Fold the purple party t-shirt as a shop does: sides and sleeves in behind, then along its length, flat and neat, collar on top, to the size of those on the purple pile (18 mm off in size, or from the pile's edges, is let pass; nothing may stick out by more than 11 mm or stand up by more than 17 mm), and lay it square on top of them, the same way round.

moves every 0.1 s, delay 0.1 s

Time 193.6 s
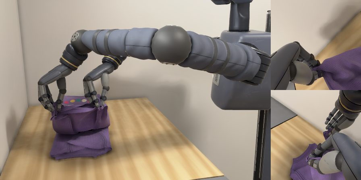C513 R467565493506596472411492456000t518538625i523552626m508550627r488547622l472549609e508529596 L433565486503600491600498507001t515464625i522448626m502448626r488453622l472451609e519515440

R497481525497500499500e501496524 L497481524498500500500
R497483526e502497524 L497482526498500500500
R496485526498499499500e503498525 L497485526
R496487526e504497525 L496488526499500500500
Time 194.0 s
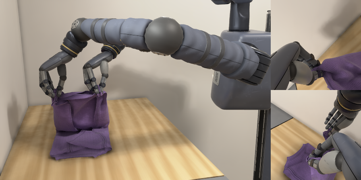C513 R465556504507595468411491456000t518538625i523552626m508550627r488547622l472549609e508527606 L432557496503599488600498507001t515464625i522448626m502448626r488453622l472451609e515510449

R497490527498500500500 L496490527499500500500
R496491528 L496491528499500500500
R496492529499500499500 L497492529
R496493529499500499500 L496493530499500500500
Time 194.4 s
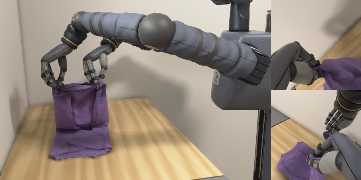C513 R464551515507594465411490456000t518538625i523552626m508550627r488547622l472549609e510526617 L430552508503599487600498507001t515464625i522448626m502448626r488453622l472451609e511508459

R496495529498500500500 L496494530
R496497529 L496497529
R497500529 L497500528e494498528
R497503528500500499500 L497504527499500500500e496499528
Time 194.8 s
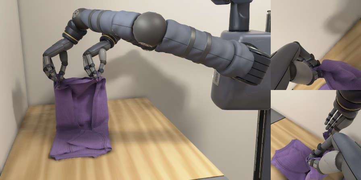C513 R462549528507593463411489456000t518538625i523552626m508550627r488547622l472549609e513528627 L428550521503599486600498507001t515464625i522448626m502448626r488453622l472451609e508508471

R496507527 L496507527
R496510524e508506518 L497510524
R497511519e508504516 L497510520
R499509513 L498508513
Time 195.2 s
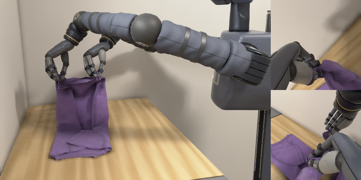C513 R460552539508593463411490456000t518538625i523552626m508550627r488547622l472549609e516531636 L426552532503599485600498507001t515464625i522448626m502448626r488453622l472451609e506508482

R500505508 L499506509
R499502505 L499502504
hold
R500500500
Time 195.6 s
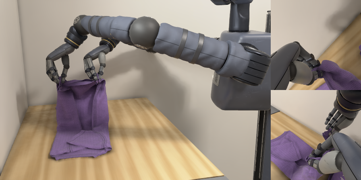C513 R459555544508593463411490456000t518538625i523552626m508550627r488547622l472549609e518532639 L426555537503599485600498507001t515464625i522448626m502448626r488453622l472451609e505511487

hold
hold
L501500500
hold
hold
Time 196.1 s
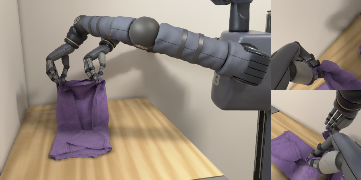C513 R459555544508593463411490456000t518538625i523552626m508550627r488547622l472549609e518532639 L426555537503599485600498507001t515464625i522448626m502448626r488453622l472451609e505511487

hold
R500502500 L500502501
R500506501 L500505502
R500510503501500500500 L500509503
R500513504 L500512504501500500500
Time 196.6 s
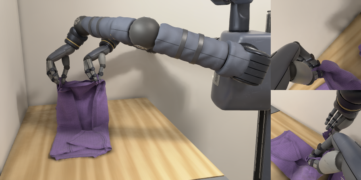C513 R459556544508593463411490456000t518538625i523552626m508550627r488547622l472549609e518533640 L426556537503599485600498507001t515464625i522448626m502448626r488453622l472451609e505511487

R500515504501500501500 L499515505
R500517504502500501500 L499516505
R500516504 L499514505
R500513503501500500500 L500512503
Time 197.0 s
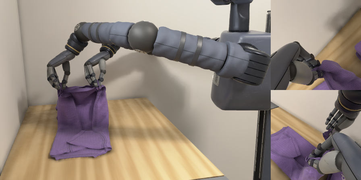C513 R459562545507593465411490456000t518538625i523552626m508550627r488547622l472549609e519536641 L425562539503599486600498507001t515464625i522448626m502448626r488453622l472451609e504514488

R500509502 L500509502
R500506501 L500505502
L500502501
hold
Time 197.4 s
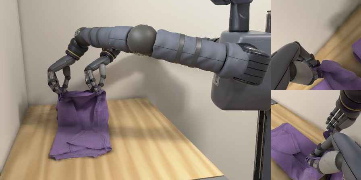C513 R459567546507594466411491456000t518538625i523552626m508550627r488547622l472549609e519538642 L425566540503599486600498507001t515464625i522448626m502448626r488453622l472451609e503516489

hold
R500500500
hold
R501497497501500500500 L501497497
R502494492 L502495492500499500500e501493493
R504491486502500501500 L503491486
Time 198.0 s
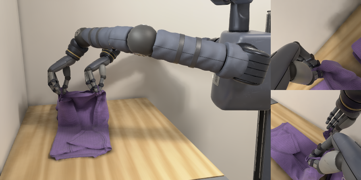C513 R459567546507594466411491456000t518538625i523552626m508550627r488547622l472549609e519538641 L425566540503599486600498507001t515464625i522448626m502448626r488453622l472451609e503516488

R505489482502500501500 L504489482501499500500
R505488478502500500500 L504489479501498500500
R505488476503500500500 L504490476
R505491474503500501500 L504492475500499500500
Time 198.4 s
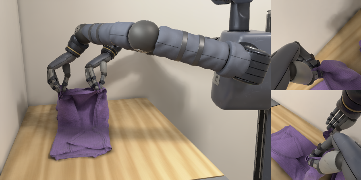C513 R461562539507595469411492456000t518538625i523552626m508550627r488547622l472549609e516534636 L427562533503599487600498509001t515464625i522448626m502448626r488453622l472451609e504513481

R505495473502500501500e491489477 L505495474500499500500
R505499472502500501500 L505499473501499500500e506496474
R504501472503500501500 L504502473502499501500e507497472
R505504472503500500500 L504504472503500501500e508500470
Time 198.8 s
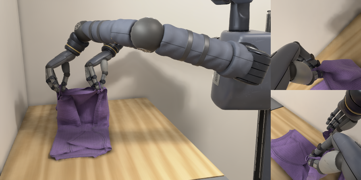C513 R463560528505596473411492455000t518538625i523552626m508550627r488547622l472549609e512530626 L429560522503599487599498511001t515464625i522448626m502448626r488453622l472451609e507511470

R504505472502500500500 L504506471503500500500
R504507472502500501500 L504507472503500500500
R504508473502500501500 L504508473502500500500
R504509475502500501500 L504509475502500500500
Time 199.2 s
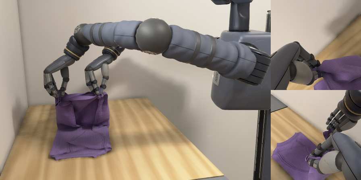C513 R465562516505597476411494455000t518538625i523552626m508550627r488547622l472549609e509529615 L431562510502600492599499511001t515464625i522448626m502448626r488453622l472451609e510512457

R503510476502500500500 L503511476502500500500
R503513477502500500500 L503514477502500500500
R503517478 L503517478502500501500
R503520479501500501500e499505481 L503519479502500501500e509509481
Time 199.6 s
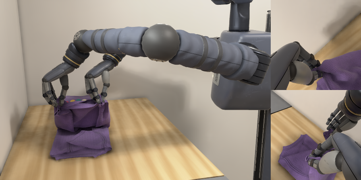C513 R466567505505598480411495455000t518538625i523552626m508550627r488547622l472549609e508530604 L432567499502600495599499511001t515464625i522448626m502448626r488453622l472451609e514516447

R503522481 L503521480502500500500e508508484
R503522482501500501500 L503522482502500500500e507509486
R503523484 L502523484
R503523485501500500500 L502523485501500501500
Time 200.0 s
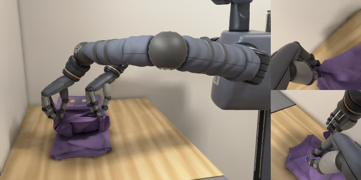C513 R467576497504598481411495455000t518538625i523552626m508550627r488547622l472549609e508533596 L433576491501600498599499511001t515464625i522448626m502448626r488453622l472451609e518520440

R502523486501501500500 L502523486
R502523487 L502524487501500500500
R502524489501500500500 L502524488
R501523491 L501523491501500500500
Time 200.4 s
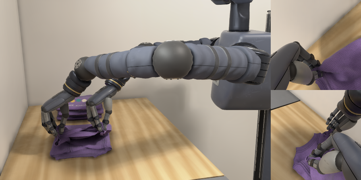C513 R469587490504598482411495455000t518538625i523552626m508550627r488547622l472549609e508538589 L434587484500600499599500511001t515464625i522448626m502448626r488453622l472451609e520525436

R501520493 L501519493
R501514495500500501500e502514495 L501514495e501503498
R501509497e502514497 L501510498
hold
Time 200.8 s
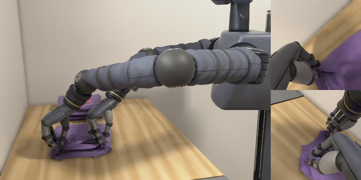C513 R469595487503599483411495455000t518538625i523552626m508550627r488547622l472549609e509544585 L435595481501600500599499511001t515464625i522448626m502448626r488453622l472451609e521528434

L500502500
R500500500
hold
hold
hold
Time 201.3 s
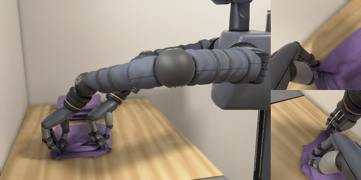C513 R469596487503599483411495455000t518538625i523552626m508550627r488547622l472549609e509546585 L435596481500600500599500511001t515464625i522448626m502448626r488453622l472451609e521529434

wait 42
R501502499 L500502498
R501504498 L500504497
R501506496500500499500 L500505496
R501505496 L500505497
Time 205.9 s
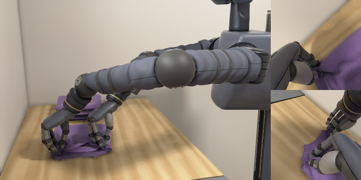C513 R469597486503599483411495455000t518538625i523552626m508550627r488547622l472549609e510547584 L435597480500600500599500511001t515464625i522448626m502448626r488453622l472451609e521529434

R501503498 L500503498
hold
R500501500
hold
Rt501534483i497482491l500501500 Lt504464483i497521490
R501501500t500523490i498491495m496496496r499507501l498506501 L499501499t503475490i498512495m502503497r499494501l498494501
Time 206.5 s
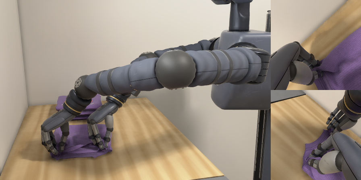C513 R469598485504599483411496455000t518538625i523552626m508550627r488547622l472549609e510547583 L435598479500600500599500511001t515464625i522448626m502448626r488453622l472451609e521530433

R503500501t498500498i500508499m497510499r499518501l498516501 L497500499t501498497i500492500m502489499r499483502l497484501
R504501501t497484500i500517500m498518500r500522501l500522500 L496500499t501514500i500482500m501482500r499479501l500476500
R504500501t497479500i499519499m499521499r501521500 L495500499500500501500t500518500i499482499m501485499r501481499
R504500501t498481500m499516499r501513498 L495500500t500518500i499485499m500488500r501490498
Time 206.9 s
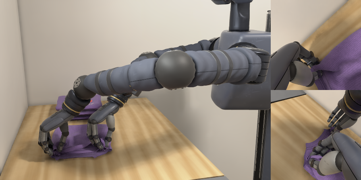C513 R471598486504599483411496455009t516536624i522561626m505560626r487563623l470564610e510548584 L434598479500600500599500511012t515466624i522440626m504437625r487437623l470435610e521530434

R504499501t500493500i500506500m499507499r501509497l501506499 L496500500t500507500i500494499m500495500r501495499l501496499
R505500501i500501500m500501500r500502499 L496500500t500501500i500498500r500498500
R505500501r499499501 L496500499t500498500
R505500501t500501500r499497501 L496500499
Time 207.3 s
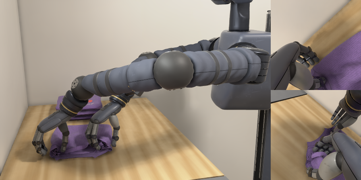C513 R472598486504599483411496455040t515519624i521574625m504574625r488577620l472575609e510548585 L432599479500600500599500511040t515481624i521427625m504427625r488427622l472425609e520530435

R504500501 L496499499t500499500
R504499501 L496498499
R504496501 L496496500
R503492501 L497492500
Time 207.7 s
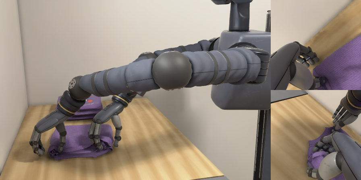C513 R474598486504599483411496455039t515520624i521573625m504574625r487574622l472576609e510548586 L430598478500600500599500511039t515480624i521427625m504426625r488426622l472424609e519530435

R502488501 L498488500
R501484501 L499484501
R501480502 L499480502
R500478503500499500500 L499478503e500488502
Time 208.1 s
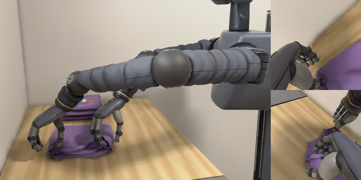C513 R475594487504599483411496455039t515520624i521573625m504574625r487574622l472576609e509545586 L429594478500600500599500511038t515480624i521427625m504426625r488426622l472424609e519529436

R499478504 L499479504
R500486503 L500486503
hold
hold
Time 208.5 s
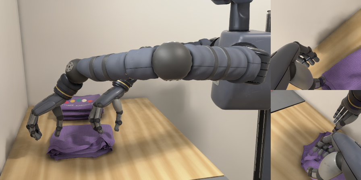C513 R475585488504599483411496454039t515520624i521573625m504573625r487574622l472576609e509541588 L429585480499600500599501511038t515480624i521427625m504426625r488426622l472424609e519525436

hold
hold
hold
R499499503501499500500t500497500i500503500m500503500r500503500l500503500 L500498503500502500500t500503500i500497500m500497500r500497500l500497500
R498497506501496501500e499495507 L499497507500504500500
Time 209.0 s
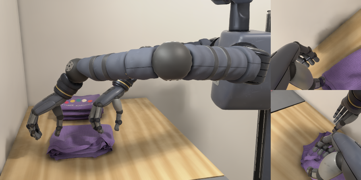C513 R475585488504599483411496454039t515520624i521573625m504573625r487574622l472576609e509541588 L429585479500600500599500511038t515480624i521427625m504426625r488426622l472424609e519525436

R497494510502493501500e499492512 L499494511500507500500
R496493514503491501500 L499493514500509500500
R496493517503490502500 L499492517500511500500
R496493518504489502500 L499493520500513499500
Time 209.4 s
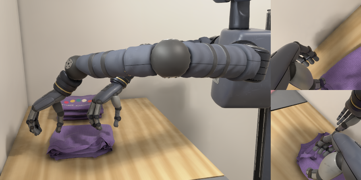C513 R474583492504599487416496446044t515517624i521576625m504576625r487577622l472579609e508539592 L428583484500600500600500501044t515483624i521424626m504424625r488423622l472422609e518523437

R495492519504488502500 L498493522500514500500
R495493520504487502500 L499494522500514500500
R495495521504487502500 L499494521500513500500
R495496521504488502500 L499495522501513500500
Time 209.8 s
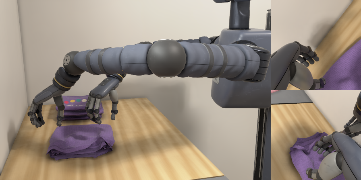C513 R471580501502600493427497432044t515517624i521576625m504576625r487577622l472579609e508537599 L427580492500600500598500481044t515483624i521424626m504424625r488423622l472422609e516524440

R495497521504488502500 L499497522501514500500
R496498520504487501500 L500499523500514500500
R496499521502487501500 L500500523500513500500
R495501522501488500500 L500500523500513500500
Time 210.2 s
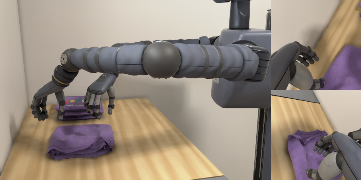C513 R469579510500600499441500419044t515517624i521576625m504576625r487577622l472579609e508537606 L427579502500600500592500462044t515483624i521424626m504424625r488423622l472422609e513525444

R495501523500488500500 L499500523500513500500
R495501523500487500500 L500501524500514500500
R496503523500487500500 L500503524500514500500
R496503523500487500500 L500503525500513500500
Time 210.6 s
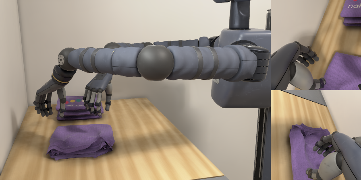C513 R467579520500600500457500410044t515517624i521576625m504576625r487577622l472579609e509540614 L427579512501600500583499444044t515483624i521424626m504424625r488423622l472422609e510528450

R496504524500487500500 L500504525500513500500
R496504524500488500500 L500504525500513500500
R497505521500489500500 L501505523501512500500
R497504517501491500500 L501504519501510500500
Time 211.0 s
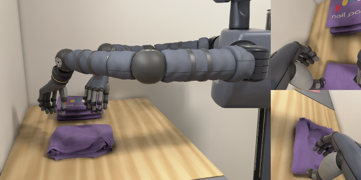C513 R465581530500600500475499403044t515517624i521576625m504576625r487577622l472579609e511543620 L427581523501600500570499428044t515483624i521424626m504424625r488423622l472422609e506532458

R498504512501494500500 L500504513500507500500
R499502508500496500500 L500502509500505500500
R500501504
R500500502500499500500
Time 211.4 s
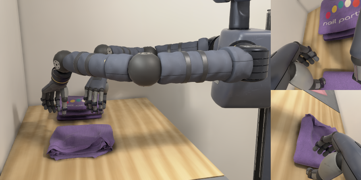C513 R464583535500600500485500401044t515517624i521576625m504576625r487577622l472579609e512545623 L427583529501600500561499421044t515483624i521424626m504424625r488423622l472422609e504534464

R500500500 L500500500
hold
Rt500504500i500496500m500496500r500496500l500495500 Lt500495500i500505500m500504500r500504500l500505500
Rt500505500m500495500r500495500l500494500 L501500500499501501500t500494500m500505500r500505500l500506500
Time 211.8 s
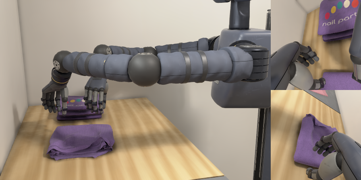C513 R464583536500600500486500401044t515517624i521576625m504576625r487577622l472579609e512546623 L427583530501600500560500420044t515483624i521424626m504424625r488423622l472422609e504534464

R500501500499500501500t500505500i500496500m500495500r500495500l500494500 L501500500498503502500i500505500m500505500r500505500
R500502499498499502500t500504500i500496500m500496500r500496500 L501501500498505502500i500502500m500501500r500503500
R501503499498499502500t501506499m500499500 L501502501497506503500t501491498i500506499m500502499r500502500
R501504499497499503500t500501500m500499500r500499500 L501504501496507504500t500498500i500502500m500501500
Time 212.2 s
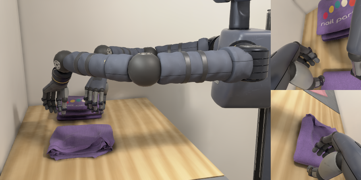C513 R464583536498600498487498401033t515523624i521571625m504571625r487571622l472572609e512546623 L427583530499600498557499418033t515477624i521429625m504429625r488429622l472427609e504534464

R501505499496499504500t500505500i500498500m500498500 L501506501496508504500t500493499i500505499m500503500
R500507499496499504500t501512498i500494499m500496499 L502508500496509504500t499501500i500499500m500499500
R500508499497499503500t500502500i500499500m500499500 L502508500496509504500t500503500i500498500m500501500
R500509499497499503500t499494501i500502501m500501501 L501508500495509504500t500505501
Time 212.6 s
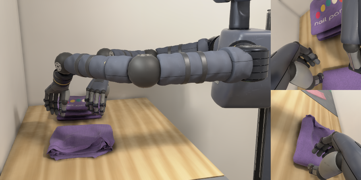C513 R464585535494600494488493401026t515527624i521568625m504569625r487570621l472572609e513549626 L427585530493600493549497413024t515471623i521434625m504431625r488430622l472427609e504536465

R501510499496499504500m500502501 L502510500495509504500t500503501
R501511499496499504500 L502511500496509504500
R500511499497499503500 L502511500496508504500
R501512498498499503500 L501512500497505503500
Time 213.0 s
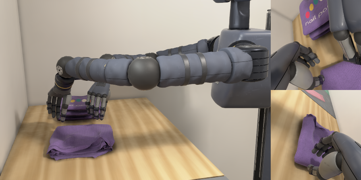C513 R464590534488599488490487401029t515525624i521569626m504569626r487570621l472572609e515554628 L427590530485598487535493407030t515476624i521431625m504431625r488430622l472427609e504537465

R501514498498500502500 L501514499498503501500
R501514498 L501514499499502501500
R500513499499500501500 L501513499499501501500
R500510499 L501510499
